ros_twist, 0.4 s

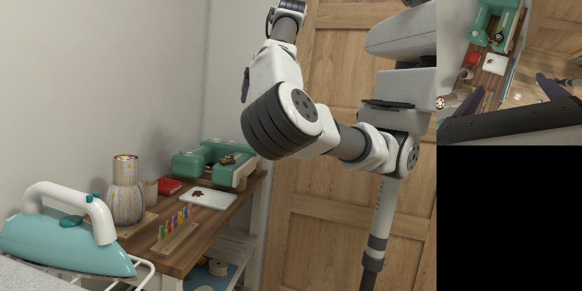R 485 -186 364, 8 -47 -88, -99 -13 -2, 110. Camera 618 629 401, -2 -98 -21, -100 0 7

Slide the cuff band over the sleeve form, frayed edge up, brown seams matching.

twist: {linear: {x: 0.213, y: -0.045, z: -0.171}, angular: {x: 0.16, y: 0.05, z: 0.12}}
gripper: {position: 0.110}
